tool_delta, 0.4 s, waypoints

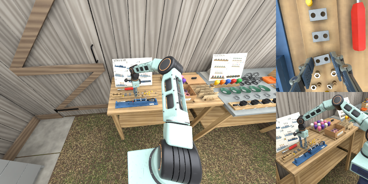R -28 692 639, -1 100 1, -24 -1 97, 43. Base. Camera 725, 0 73 69, 100 0 0

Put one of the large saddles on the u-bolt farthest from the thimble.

R500500500500500501461 B500500500
